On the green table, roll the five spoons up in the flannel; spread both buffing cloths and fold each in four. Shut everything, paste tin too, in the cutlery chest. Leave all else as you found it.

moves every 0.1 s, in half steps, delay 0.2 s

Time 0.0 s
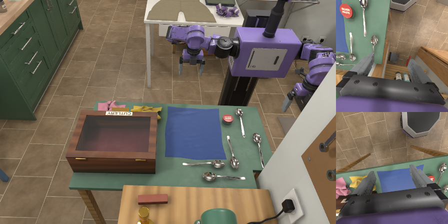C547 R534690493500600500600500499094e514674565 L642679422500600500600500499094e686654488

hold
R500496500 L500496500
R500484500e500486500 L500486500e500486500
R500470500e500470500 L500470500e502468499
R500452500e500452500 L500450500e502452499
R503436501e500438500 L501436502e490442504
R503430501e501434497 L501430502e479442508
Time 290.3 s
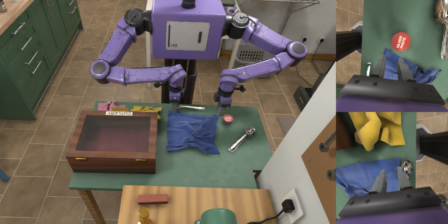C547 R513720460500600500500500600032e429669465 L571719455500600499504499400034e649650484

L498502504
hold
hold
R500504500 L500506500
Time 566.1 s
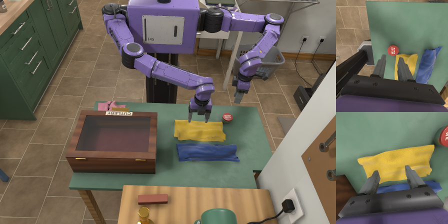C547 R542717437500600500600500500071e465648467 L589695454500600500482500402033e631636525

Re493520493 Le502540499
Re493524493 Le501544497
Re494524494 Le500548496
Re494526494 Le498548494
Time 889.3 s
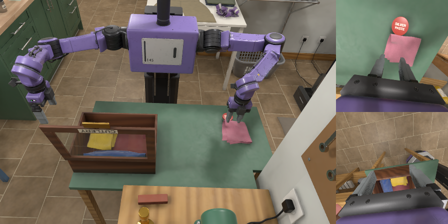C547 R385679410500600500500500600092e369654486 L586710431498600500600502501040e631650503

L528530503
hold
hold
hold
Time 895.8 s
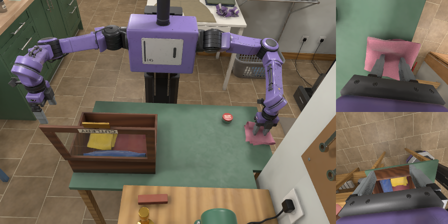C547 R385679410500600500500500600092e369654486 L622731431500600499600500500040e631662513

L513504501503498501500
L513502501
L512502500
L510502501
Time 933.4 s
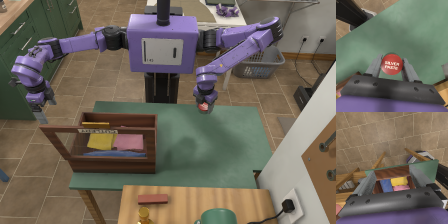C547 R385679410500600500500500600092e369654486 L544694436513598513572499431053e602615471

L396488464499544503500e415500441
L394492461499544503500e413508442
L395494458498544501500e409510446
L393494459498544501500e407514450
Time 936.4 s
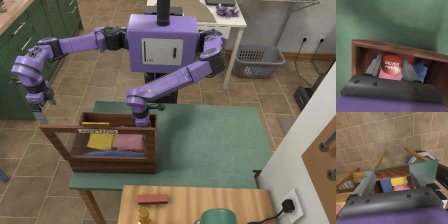C547 R385679410500600500500500600092e369654486 L483716416518598500501500400053e548636445

L504514500
L506514501
L506514501
L504514500
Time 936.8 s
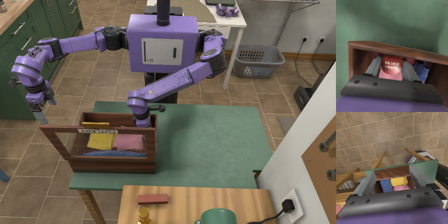C547 R385679410500600500500500600092e369654486 L484718416517598500501500400053e549637444

L504514500
L502514499
L503514501
L501514502
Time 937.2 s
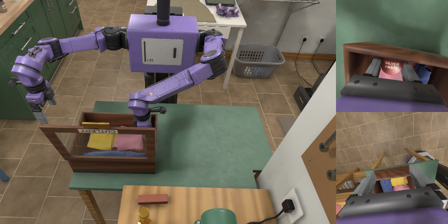C547 R385679410500600500500500600092e369654486 L485721416517599500501500400053e549638444

L501514502
L500514500
L500514500
L500514500
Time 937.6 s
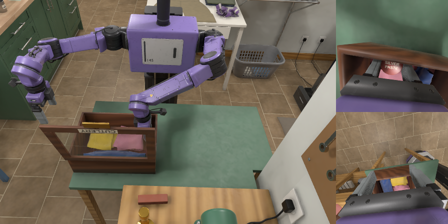C547 R385679410500600500500500600092e369654486 L485723416517599500501500400053e549639444

L500514500
L500514500
L500514500e501514497
L500512500
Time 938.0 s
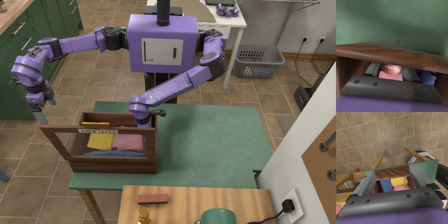C547 R385679410500600500500500600092e369654486 L485725416517599500501500400053e548640444

L501512502
L501510502
hold
L500504500
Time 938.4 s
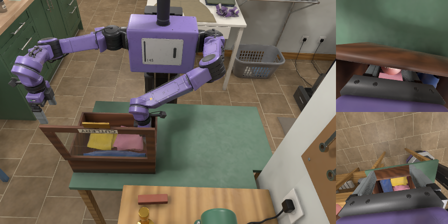C547 R385679410500600500500500600092e369654486 L485728416517599500501500400053e548642443

hold
hold
hold
hold
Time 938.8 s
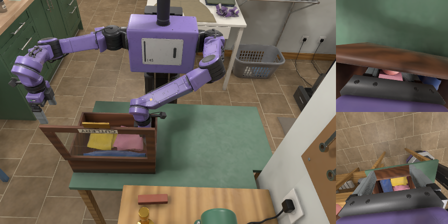C547 R385679410500600500500500600092e369654486 L485728416517599500501500400053e548642443

L500502500499502498510
L500502500499502498509
hold
L500500500500500500500
L500500500500500500508
hold
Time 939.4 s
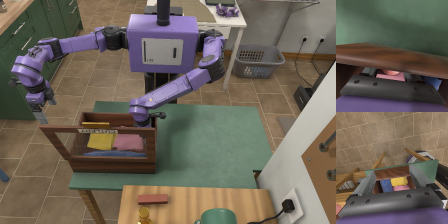C547 R385679410500600500500500600092e369654486 L485729416518598500500500400062e548642443

L501498502
hold
hold
L500498500
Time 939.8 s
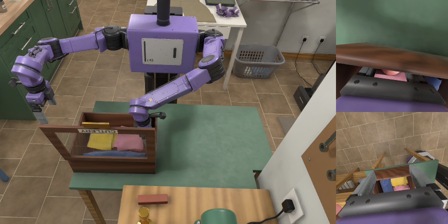C547 R385679410500600500500500600092e369654486 L485729416518598500500500400070e548642443

L500496500
L499490498
L497482499
L497474499
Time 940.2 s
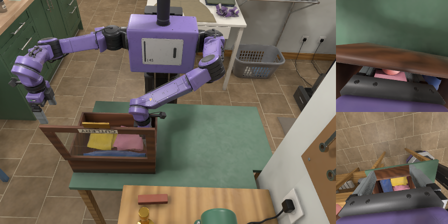C547 R385679410500600500500500600092e369654486 L485728416518598500500500400070e548642444

L497468502
L496460500
L496452500
L493444500e506476506
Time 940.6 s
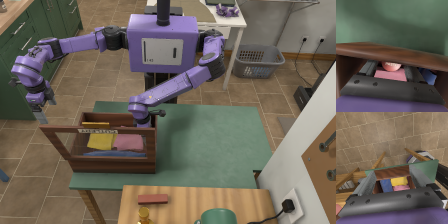C547 R385679410500600500500500600092e369654486 L484723416518598500500500400070e548639444

L494436502
L494430502
L496426500
L494422499
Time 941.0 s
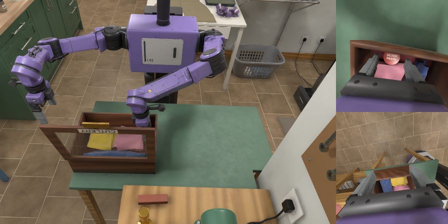C547 R385679410500600500500500600092e369654486 L483714416518598500500500400070e548635445

L497422499e503464512
L498424501e505468511
L498426501
L500434500
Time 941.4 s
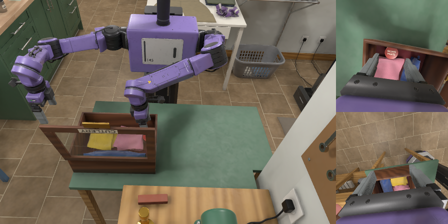C547 R385679410500600500500500600092e369654486 L482702416518598500500500400070e549629447

L500444500
L500456500
L500468500
L500480500
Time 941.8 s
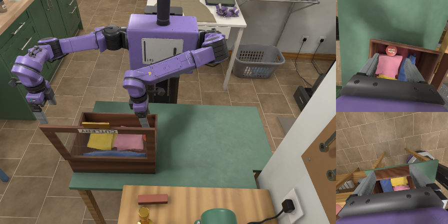C547 R385679410500600500500500600092e369654486 L482692416518598500500500400070e549624449

hold
hold
hold
hold
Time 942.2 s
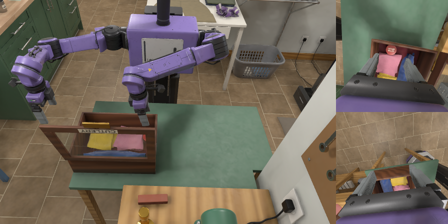C547 R385679410500600500500500600092e369654486 L482690416518598500500500400070e548623449

R507482500497506499500 L511498502
R515464498497514499490 L524494504500500500503
R526436496494524499500 L539488506
R536420494493532500496 L552486507501498502500e553488502
R542414492492540498500e510450486 L556486507500498504500e562490501
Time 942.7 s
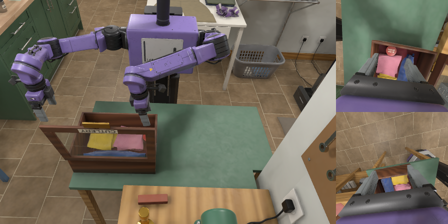C547 R387675409500600499505501600082e369652485 L485689416518598500500500400073e551622450

R544420491491544496497e512448485 L555488508
R543428489492546495500 L550490508500500507500
R543436489492548495497 L546490509500500507503
R544442486494548494500 L541492509501500509500
